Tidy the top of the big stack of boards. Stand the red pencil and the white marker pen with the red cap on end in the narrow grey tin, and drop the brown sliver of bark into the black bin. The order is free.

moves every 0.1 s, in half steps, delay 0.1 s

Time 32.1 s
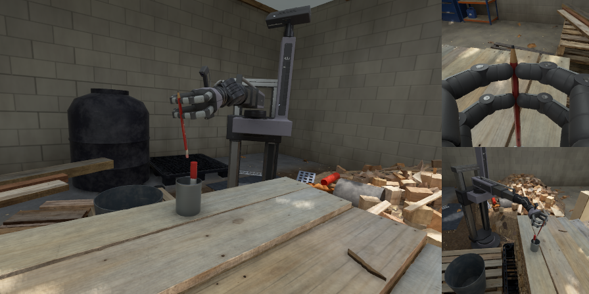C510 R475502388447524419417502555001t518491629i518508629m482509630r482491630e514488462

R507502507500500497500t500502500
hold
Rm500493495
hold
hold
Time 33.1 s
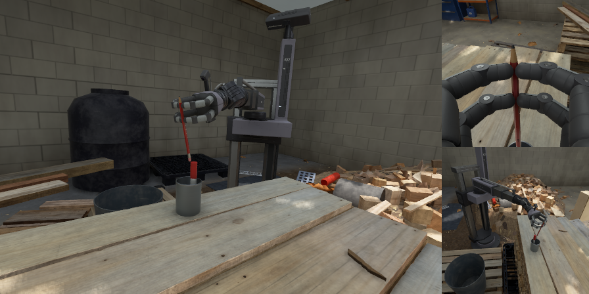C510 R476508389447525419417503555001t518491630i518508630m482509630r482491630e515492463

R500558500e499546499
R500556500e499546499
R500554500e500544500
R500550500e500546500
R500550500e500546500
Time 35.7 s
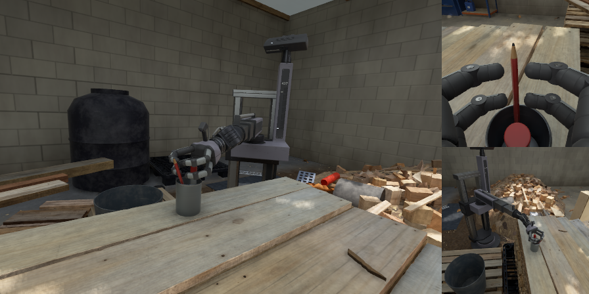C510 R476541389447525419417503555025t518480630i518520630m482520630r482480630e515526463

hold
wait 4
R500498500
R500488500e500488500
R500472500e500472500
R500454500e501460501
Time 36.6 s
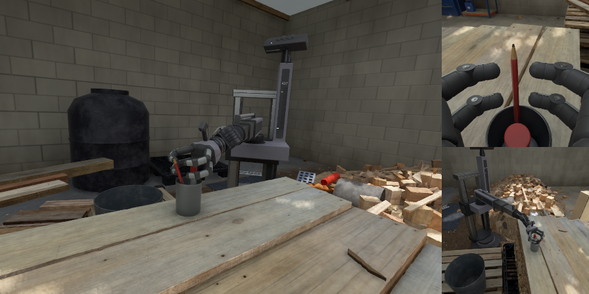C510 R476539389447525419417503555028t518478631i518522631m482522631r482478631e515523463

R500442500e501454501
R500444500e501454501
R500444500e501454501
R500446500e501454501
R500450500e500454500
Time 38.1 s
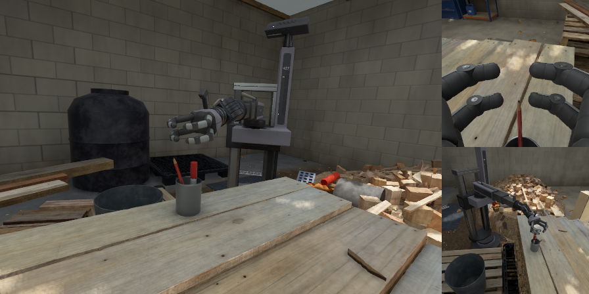C510 R474518383447525419417503555028t518478631i518522631m482522631r482478631e513503457

R477506390503500500500
R477510384506502500500
R483514381507502499500
R493518386510502499500
R504526387513502497500
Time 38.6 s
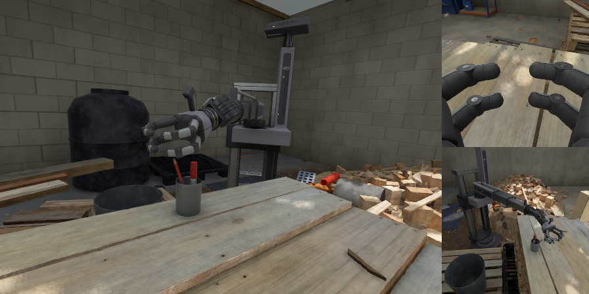C510 R469521353446530421417500556028t518478631i518522631m482522631r482478631e508503426

R519534389519500497500
R533542399523500496500
R552552417530500495500
R569558430534498494500
R588564451539494492500
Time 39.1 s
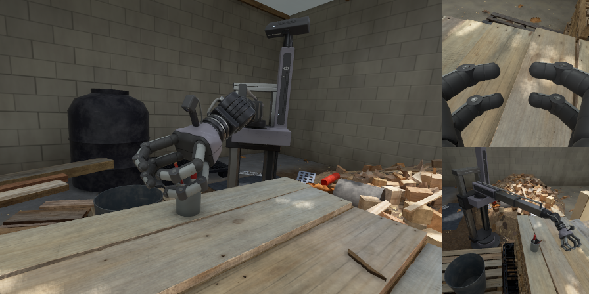C510 R480533328448549430417490555028t518478631i518522631m482522631r482478631e516503396

R597564470540492491500
R607560488539488490500
R608554498537486491500
R610550509536484489500
R609548518536482489500
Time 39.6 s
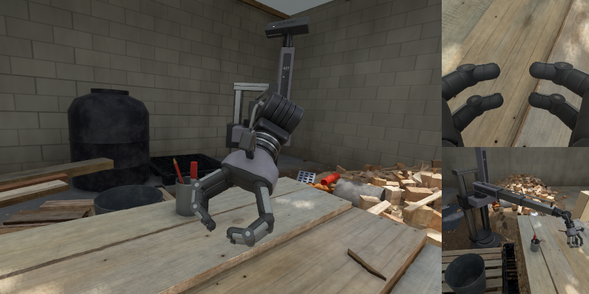C510 R508549326460575448411480540028t518478631i518522631m482522631r482478631e535503383

R609544529536482489500
R613540534535480488500
R611534535532478488500
R612532539532476488500
R608528546532476488500
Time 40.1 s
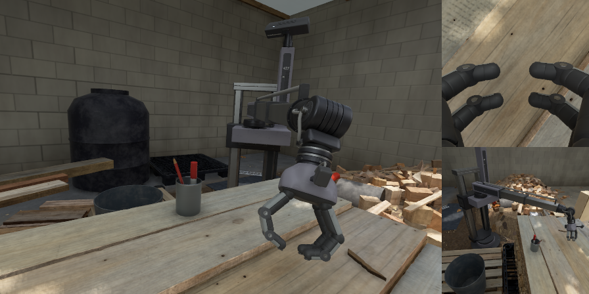C510 R538559335476591467403480516028t518478631i518522631m482522631r482478631e553503380

R609522547531476486500
R610518552531474486500
R603514553529474488500
R603512553528472486500
R604508554526472485500
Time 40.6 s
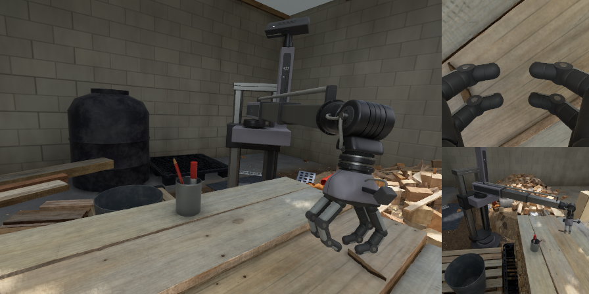C510 R567564349492599489401491488028t518478631i518522631m482522631r482478631e570503381

R584506543521478487500
R549502531515486492500
R526500517509492495500
hold
hold
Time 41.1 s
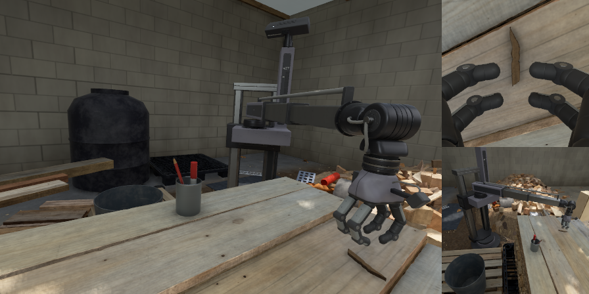C510 R580564357500600500403500475028t518478631i518522631m482522631r482478631e578503382

hold
hold
hold
R497500500
hold
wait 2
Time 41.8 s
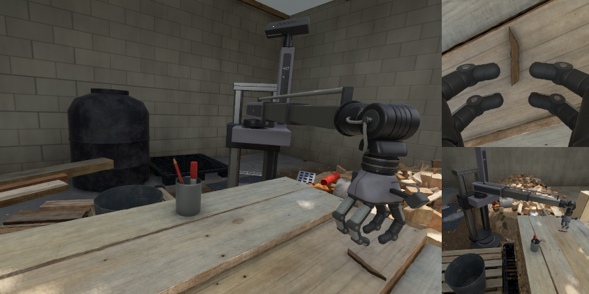C510 R579564357500600500403500475028t518478631i518522631m482522631r482478631e577503382

R499504499
R499518499e500518500
R500536500e500534500
R500550500e501544501
R500554500e501546501
R500554500e500546500
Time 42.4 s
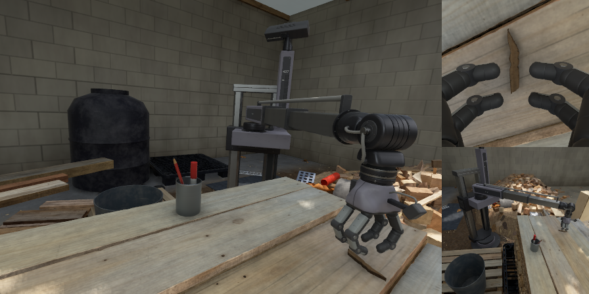C510 R579572357500600500403500475028t518478631i518522631m482522631r482478631e577512382

R500546500e501544501
R500532500e501532501
hold
R500502500
hold
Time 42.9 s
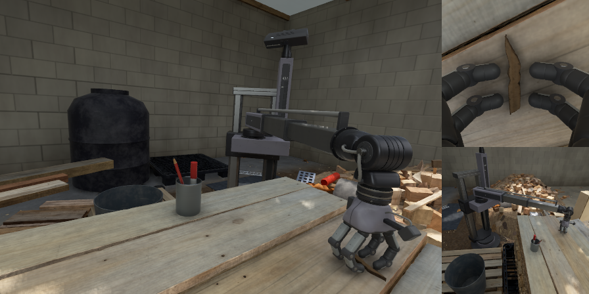C510 R579579357500600500403500475027t518478630i518522630m482522630r482479630e577518382

Rr500499501
Ri500501501
Rt500506501i500496501m500496501r500504501
Rt500505500
Ri500495500m500495500r500505500
Rt500502500i500495500m500495500r500505500
Rt500502500i500495500m500495500r500505500
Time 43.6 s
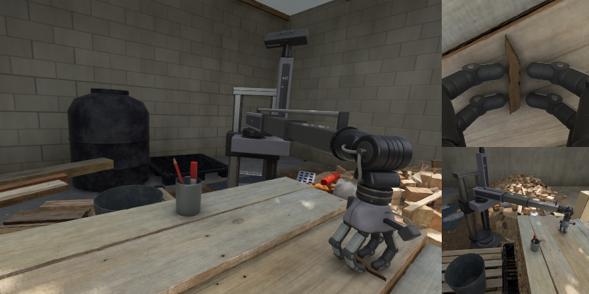C510 R579579357500600500403500475019t518483630i518518630m482518630r482483630e577518382

Ri500495500m500495500
Rt500503501i500496501m500496501r500504501
Rt500503501i500496501m500496501r500504501
Rt500499500i500500501m500500501r500500501
Rt500500499i500497498m500497498r500503498
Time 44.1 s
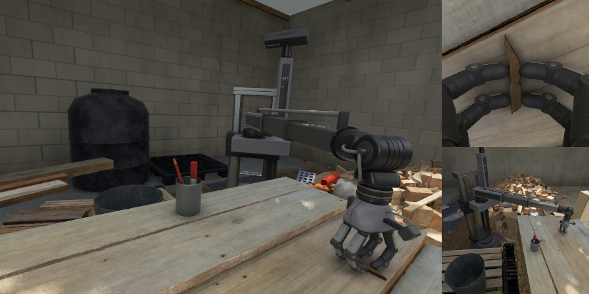C510 R579579357500600500403500475012t518485631i518513631m482513631r482487631e577518382

Rt500502497i500494496m500494496r500506496
Rt500505498i500492496m500492496r500508496
Rt500504498i500493497
Ri500494497
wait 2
R500498500
R500484500e500484500
R500466500e500466500
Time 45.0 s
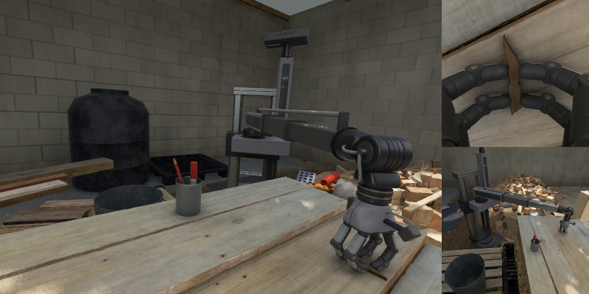C510 R579579357500600500403500475010t518486629i518511629m482512630r482487630e577517382

R500452500e500456500
R500446500e500452500
R500448500e500454500
R500458500e500458500
R500474500e500474500
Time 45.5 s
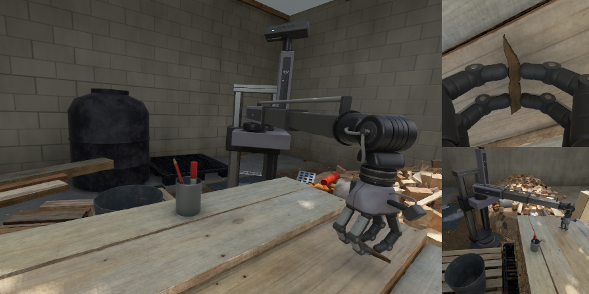C510 R579567357500600500403500475010t518486629i518511629m482512630r482487630e577505382

hold
R500502500
hold
hold
R484500527500502500500
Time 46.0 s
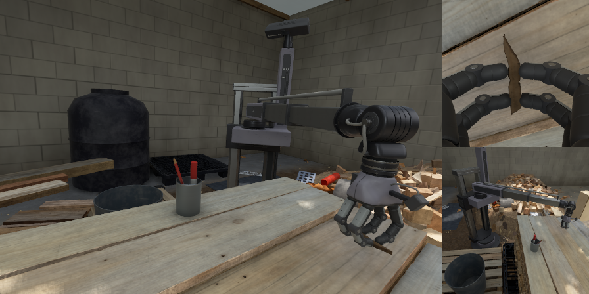C510 R579565357500600500403500475010t518486629i518511629m482512630r482487630e577504382

R464500556500504500500
R444500585500506500500
R436500597500506500500
R427500605500508500500
R426500603500510500500
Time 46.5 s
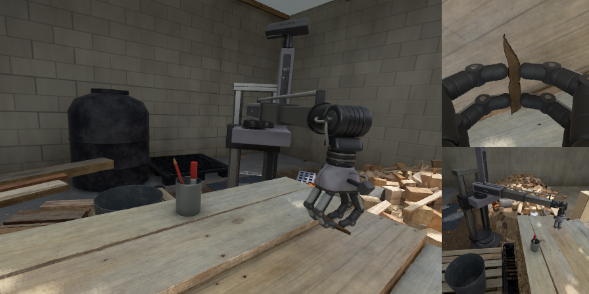C510 R565565378500600500402500481010t518486629i518511629m482512630r482487630e564504403

R425502599500510500500
R420500600500510500500
R417500603501510501500
R416500601501512501500
R418500594500512500500
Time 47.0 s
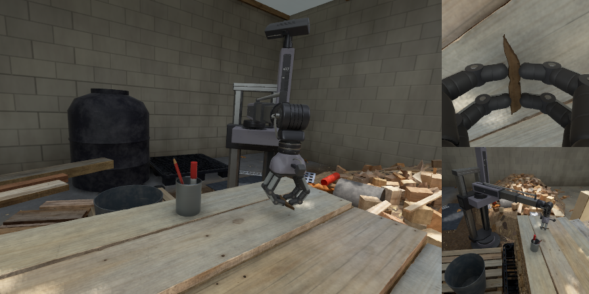C510 R544565405500600500400500490010t518486629i518511629m482512630r482487630e545504430

R417500593500514500500
R412500594501514501500
R410500591501516501500
R405500592501516501500
R410500585500516500500
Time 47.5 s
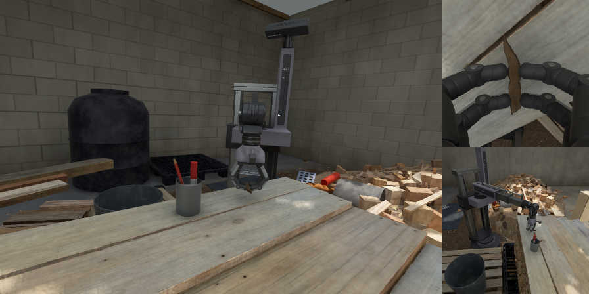C510 R520565430500600500400500504010t518486629i518511629m482512630r482487630e525504454

R409500584500518500500
R406500584500520500500
R400500586501520501500
R402500582501520501500
R399500582501520501500
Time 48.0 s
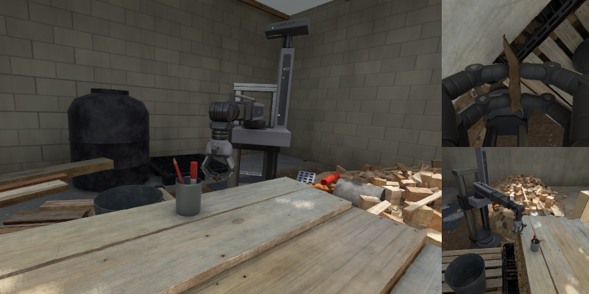C510 R495565452500600500402500521010t518486629i518511629m482512630r482487630e504504476

R402500576500520500500
R396500576501522501500
R394500576501524501500
R395500572501522501500
R397500568500522500500
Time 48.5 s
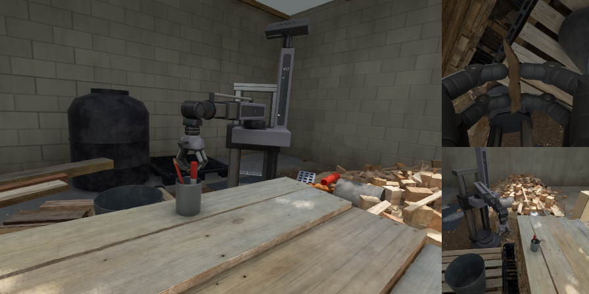C510 R468565472500600500409500541010t518486629i518511629m482512630r482487630e481504493

R394500565500522500500
R388500567501522501500
R389500564501522501500
R386500564501522501500
R386500561501522501500
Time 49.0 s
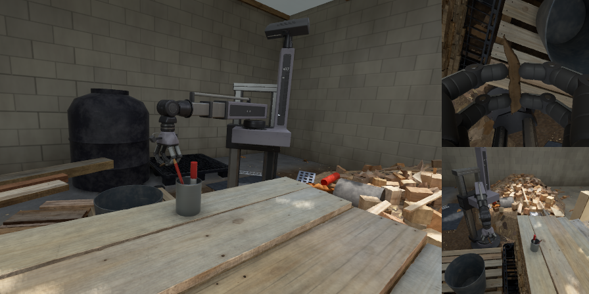C510 R439565489500600500419501558010t518486629i518511629m482512630r482487630e456504508

R385500560501520501500
R383500558501520501500
R388500552500518500500
R388500549500518500500
R390500547501516501500
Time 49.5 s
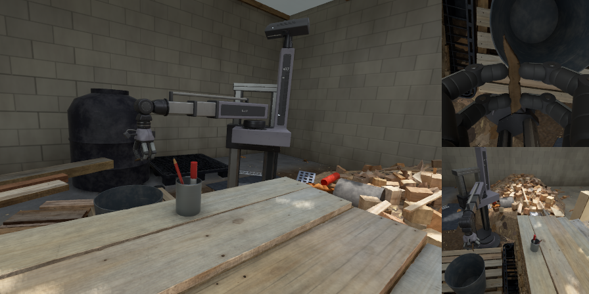C510 R409565504501600500430501572010t518486629i518511629m482512630r482487630e429504519

R408500539501512501500
R436500522500508503500
R468500509
hold
hold
